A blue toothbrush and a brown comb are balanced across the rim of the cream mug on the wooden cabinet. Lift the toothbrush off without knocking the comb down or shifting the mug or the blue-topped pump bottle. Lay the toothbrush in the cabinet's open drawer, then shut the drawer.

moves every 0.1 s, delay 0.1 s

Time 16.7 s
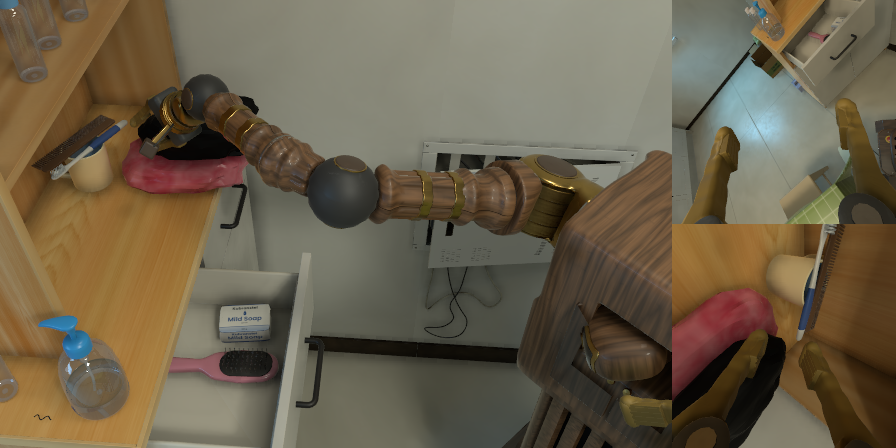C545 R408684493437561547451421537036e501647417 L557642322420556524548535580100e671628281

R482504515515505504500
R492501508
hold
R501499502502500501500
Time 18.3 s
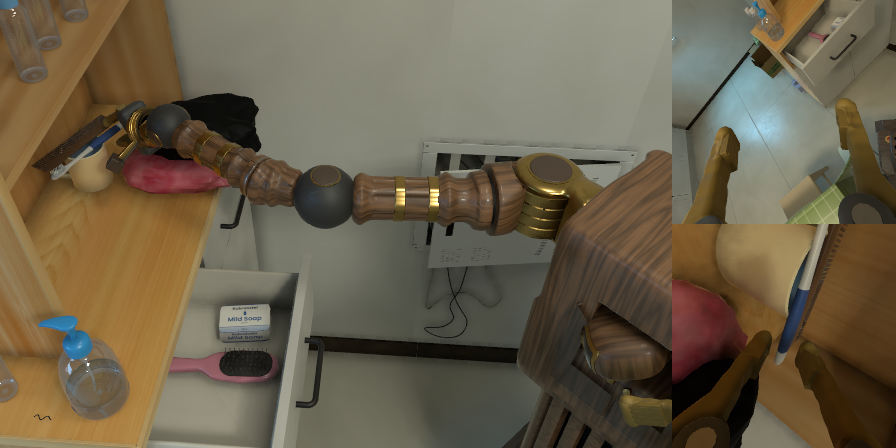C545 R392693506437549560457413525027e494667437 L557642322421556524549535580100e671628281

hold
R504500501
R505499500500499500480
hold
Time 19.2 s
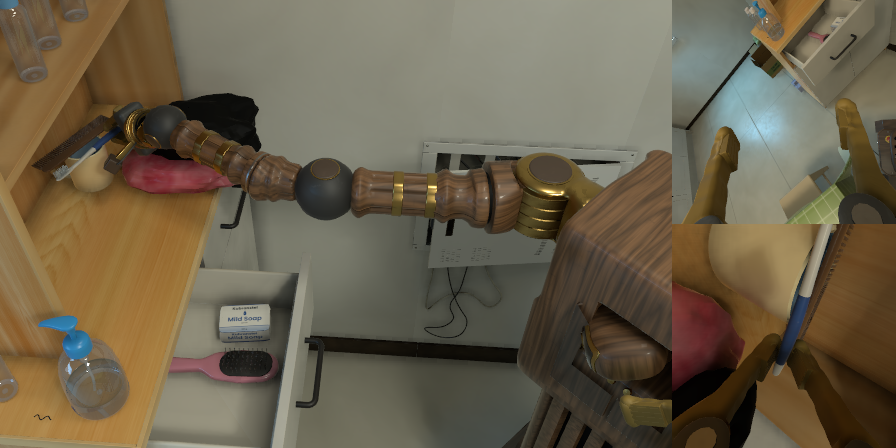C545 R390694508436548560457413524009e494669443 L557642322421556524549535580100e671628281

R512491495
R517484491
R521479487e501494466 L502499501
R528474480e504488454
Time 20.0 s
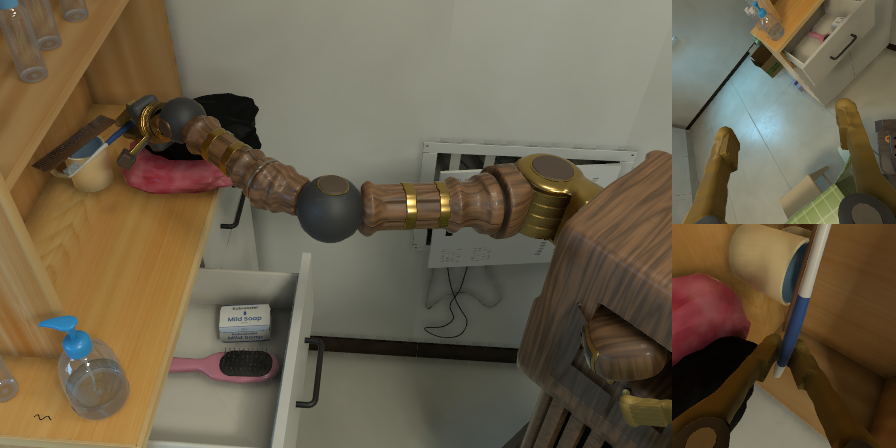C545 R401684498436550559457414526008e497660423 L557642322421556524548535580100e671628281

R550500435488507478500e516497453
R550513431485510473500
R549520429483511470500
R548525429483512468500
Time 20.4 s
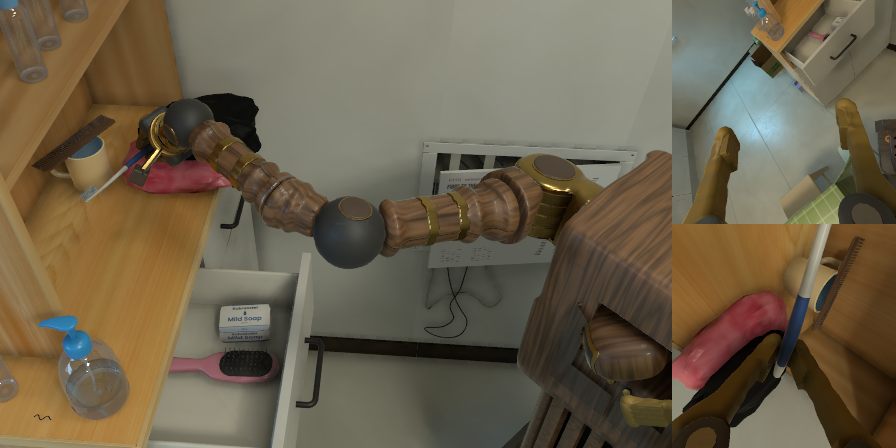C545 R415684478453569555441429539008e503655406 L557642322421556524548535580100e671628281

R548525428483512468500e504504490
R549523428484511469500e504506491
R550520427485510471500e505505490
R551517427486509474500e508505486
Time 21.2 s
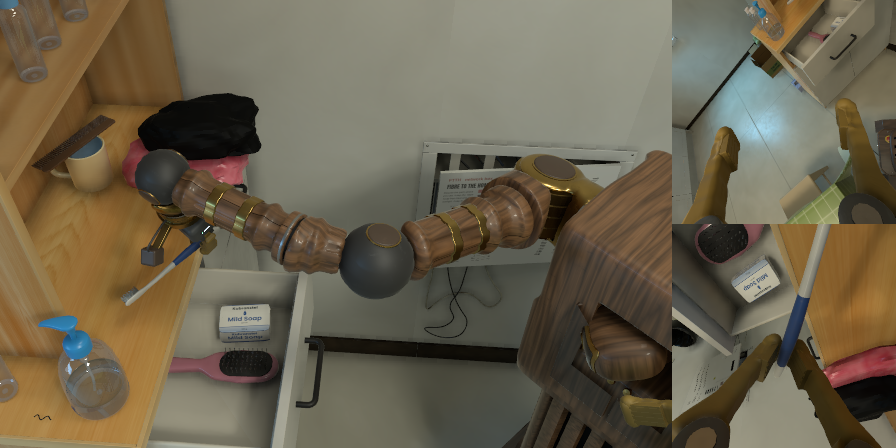C545 R444697434509594533426484566008e511653393 L557642322421556524549535580100e671628281

R549512429490507480500e512491489
R545511436491507482500e509485495
R539509444492505484500e505483501
R530506458494504488500e500490504
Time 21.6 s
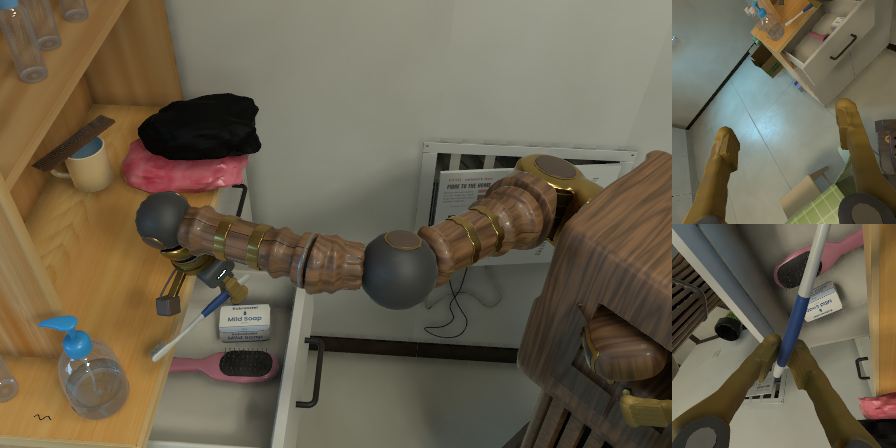C545 R458701413530593523430505571008e517650386 L557642322421556524548535580100e671628281

R522504470495503491500e495496507
hold
R508501493
hold
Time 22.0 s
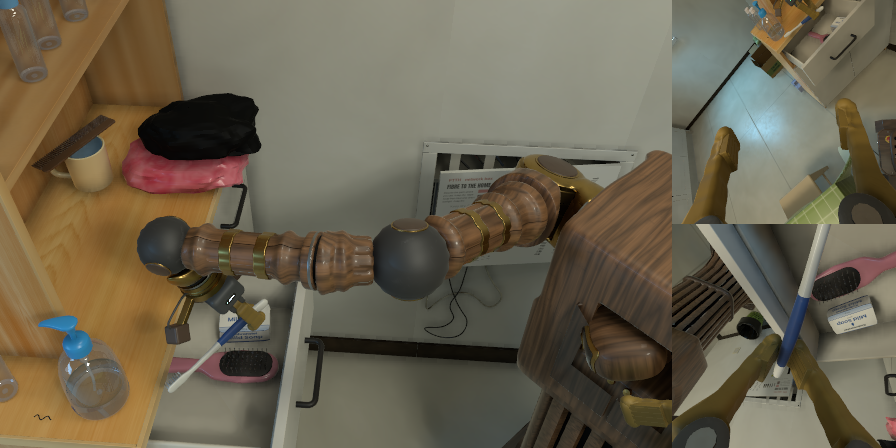C545 R464702403539590517433515573008e520645386 L557642322421556524549535580100e671628281

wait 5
R503499502
hold
hold
hold
R502505500
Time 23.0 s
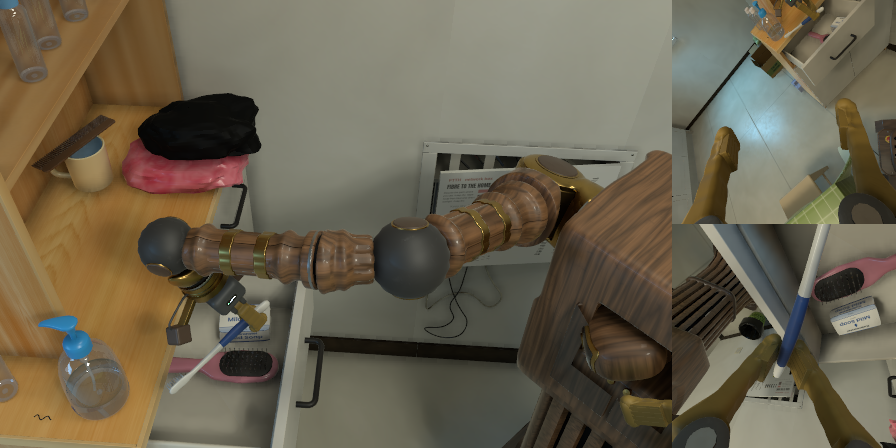C545 R465703403540590517434516573008e520644386 L557642322421556524548535580100e671628281

R501512499499501501500
R501526497499503501500
R500539495498505502500
R500550493498506502500
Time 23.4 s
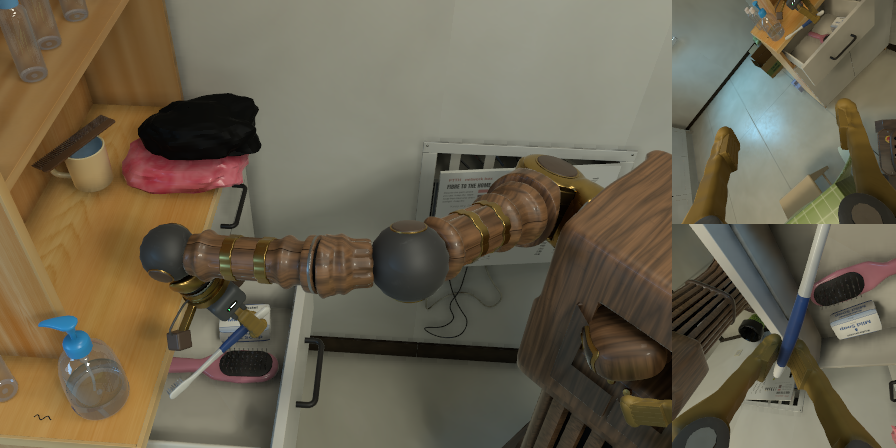C545 R465707402540590516435516574008e520645385 L557642322421556524548535580100e671628281

R500555493498507503500
R500556493497507503500e486538503
R501555493497507503500
R501552494498506505500
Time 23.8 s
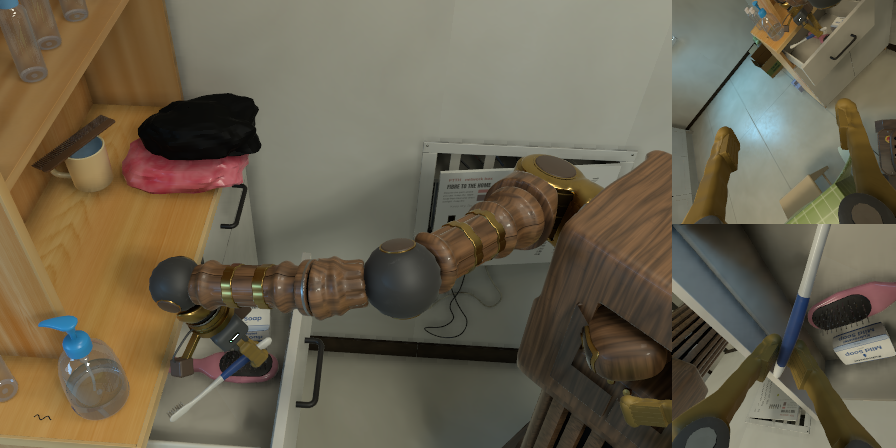C545 R464723400538592511440516578008e518652384 L557642322421556524548535580100e671628281

R501550494499506506500
R501547495500505508500
R501545496502504508500
R501541497503504508500
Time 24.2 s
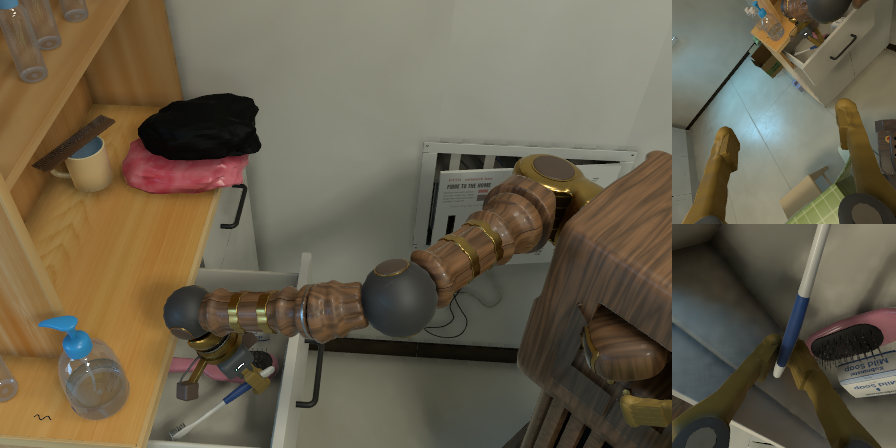C545 R464739398534594508444514581008e518660383 L557642322421556524548535580100e671628281

R501537498503503507500e499532498
R501530499503503506500
R501524500502502505517
R501515500501502504500
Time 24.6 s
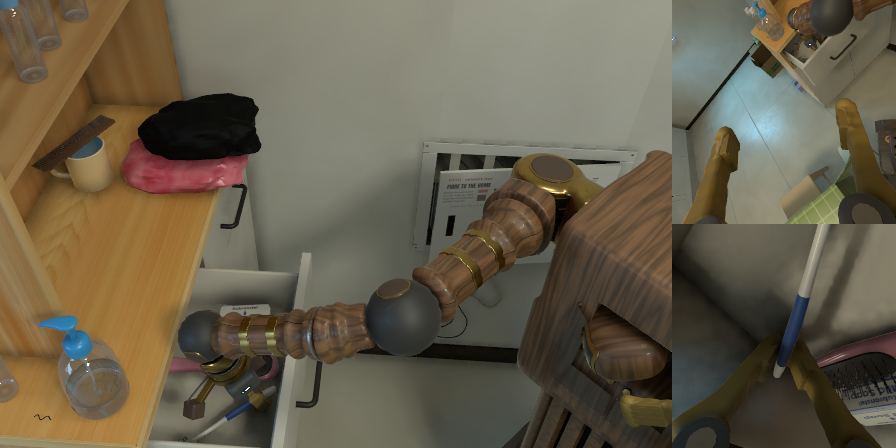C545 R463750397528596510446507584008e519666381 L557642322421556524549535580100e671628281

hold
R502502501
hold
hold
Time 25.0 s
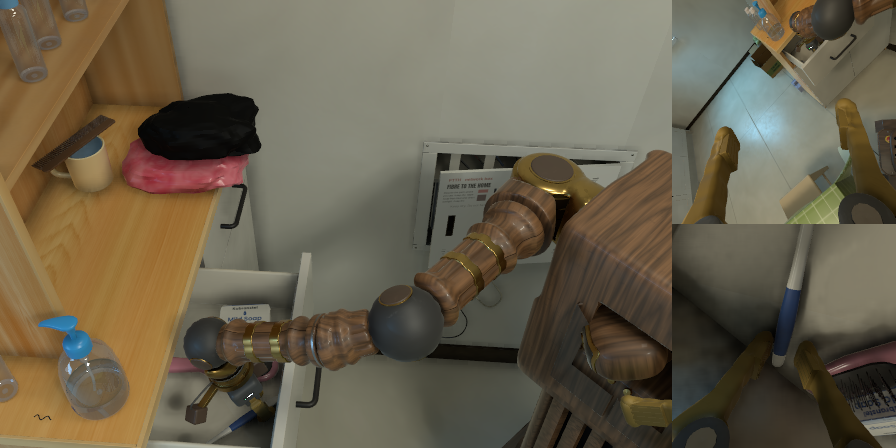C545 R463753397525596510447505585025e520668380 L557642322421556524548535580100e671628281

hold
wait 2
Re491507509 Le490501497
Re487498513
Re485489517
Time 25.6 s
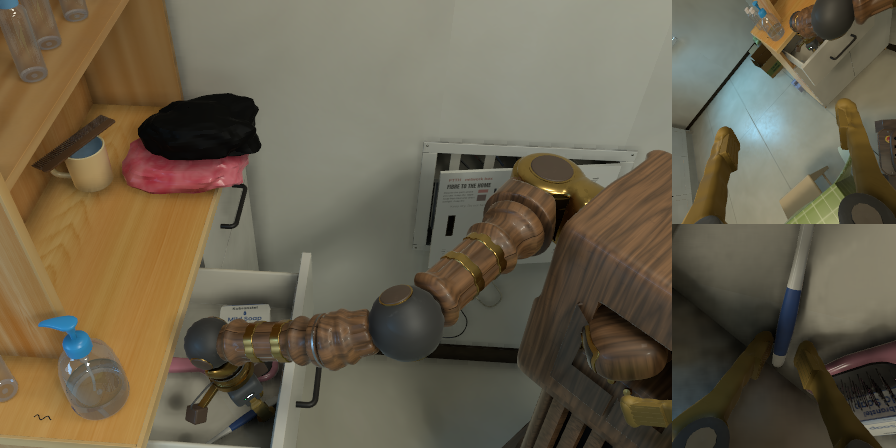C545 R463753397525596510447505585025e520668380 L557642322421556524548535580100e671628281

Re482484521
Re481485523
Re480487525
Re480488527
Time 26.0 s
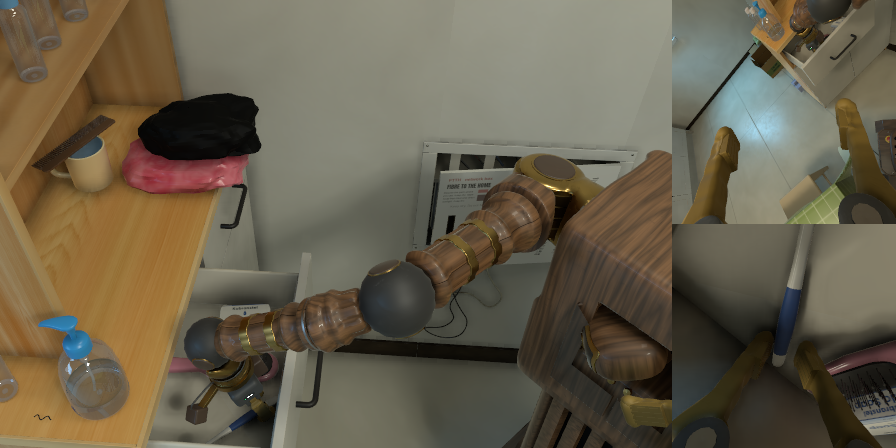C545 R463753397525596511447504585025e517661383 L557642322420556524548535580100e671628281

R501495501499501502500
R500489502498502504500
R498476503497505509500
R497462504496508514500
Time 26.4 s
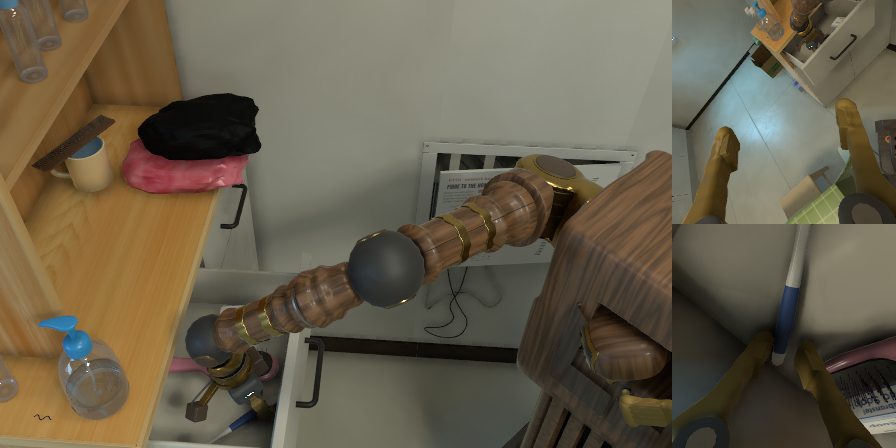C545 R463752397523597509448504585025e514653389 L557642322421556524549535580100e671628281

R498449504495511520500
R501439504494513523500
R507432501493514526500e542440498
R514427498493515527500e552440498
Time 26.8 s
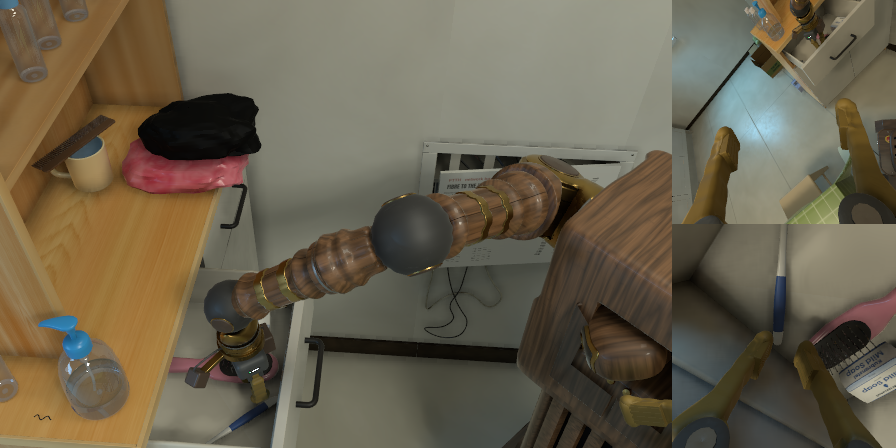C545 R462737398504600503457499590025e521638389 L557642322421556524549535580100e671628281

R521432495493516528500
R528442495493516528500e561452500
R533462495493516527500e550458511
R536482498493516526500e528461532
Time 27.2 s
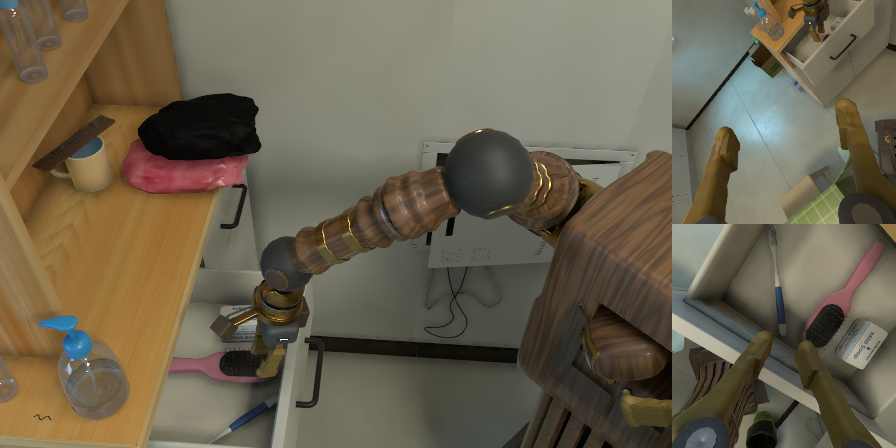C545 R468717395474597496473497596025e540616390 L557642322421556524549535580100e671628281

R537500503495515522500e493466562
R533508504497512518500e463479580
R528511503498509515500e450497571
R524512501497507514500e452513542
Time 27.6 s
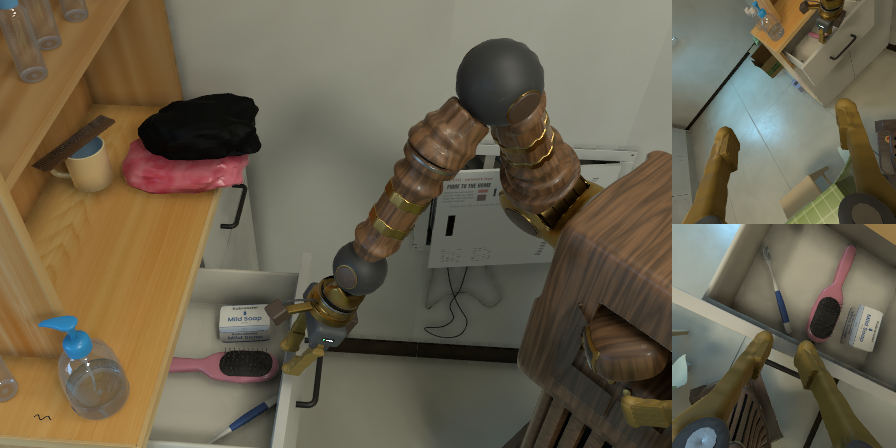C545 R478716395452588496488498599025e544601411 L557642322421556524549535580100e671628281

R522515499497506514500e456523515
R521523498497504516500e448536502
R518531498498502516500e439551493
R511535499498500515500e438559491
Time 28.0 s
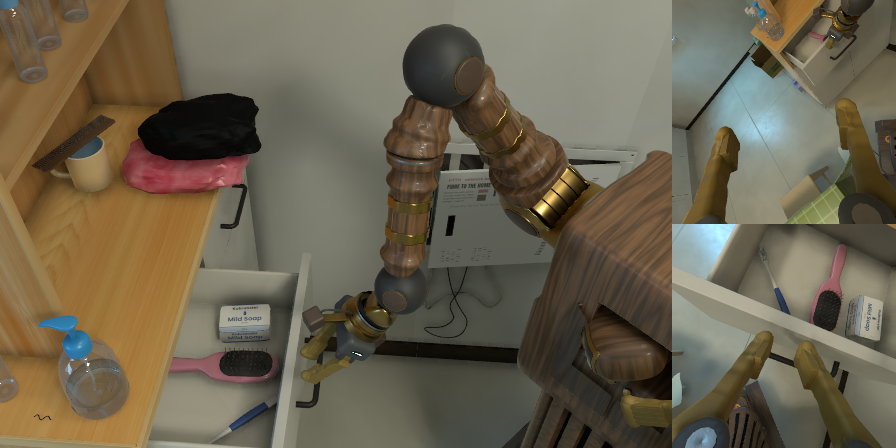C545 R485722394439579497494499600025e530605424 L557642322420556524548535580100e671628281

R502532500498500512500e445558493
R491524502499500508500e457548504
R482516504e468537513
R472511506500500503500e478526517
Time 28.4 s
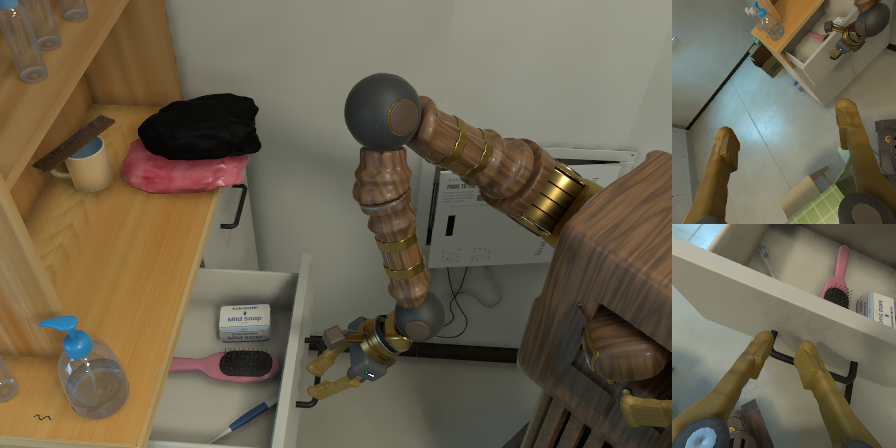C545 R485731394430572496494500600025e514620424 L557642322420556524548535580100e671628281

R464509508500500503500e484520515
R453509513499500504500e486519513
R443510517499500506500
R436511522499500508500
